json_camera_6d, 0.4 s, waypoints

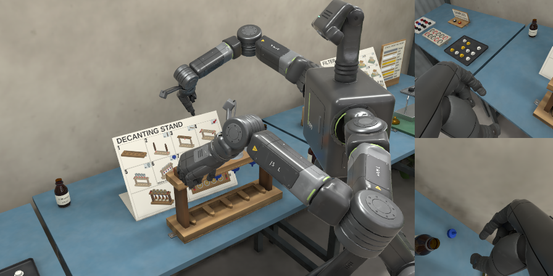R -69 -111 1714, 33 76 56, -42 -41 81, 12, tips 15 27 125, 15 66 126, 6 43 74, -10 40 66, -22 39 59. L -26 100 1049, 1 61 79, 100 -6 4, 30, tips 15 -15 125, 15 -78 126, 7 -44 74, -10 -40 66, -21 -39 60. Base. Camera 910, -4 -89 -45
{"right": {"position": [-0.069, -0.111, 1.714], "rotation": [-0.843, 0.506, -0.180, -0.421, -0.414, 0.807], "gripper": 0.012, "thumb": [0.015, 0.027, 0.125], "index": [0.015, 0.066, 0.126], "middle": [0.006, 0.043, 0.074], "ring": [-0.010, 0.040, 0.066], "little": [-0.022, 0.039, 0.059]}, "left": {"position": [-0.026, 0.100, 1.049], "rotation": [-0.072, -0.786, 0.614, 0.997, -0.063, 0.036], "gripper": 0.030, "thumb": [0.015, -0.015, 0.125], "index": [0.015, -0.078, 0.126], "middle": [0.007, -0.044, 0.074], "ring": [-0.010, -0.040, 0.066], "little": [-0.021, -0.039, 0.060]}, "base": [0.000, 0.000, 0.000]}

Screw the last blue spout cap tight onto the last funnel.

{"right": {"position": [-0.059, -0.037, 1.856], "rotation": [-0.740, 0.642, -0.201, -0.528, -0.370, 0.764], "gripper": 0.012, "thumb": [0.015, 0.028, 0.124], "index": [0.015, 0.066, 0.126], "middle": [0.006, 0.043, 0.073], "ring": [-0.010, 0.040, 0.066], "little": [-0.021, 0.040, 0.059]}, "left": {"position": [-0.026, 0.099, 1.049], "rotation": [-0.072, -0.787, 0.613, 0.997, -0.062, 0.038], "gripper": 0.030, "thumb": [0.015, -0.015, 0.125], "index": [0.015, -0.078, 0.126], "middle": [0.007, -0.044, 0.074], "ring": [-0.010, -0.040, 0.066], "little": [-0.021, -0.039, 0.060]}, "base": [0.000, 0.000, 0.000]}
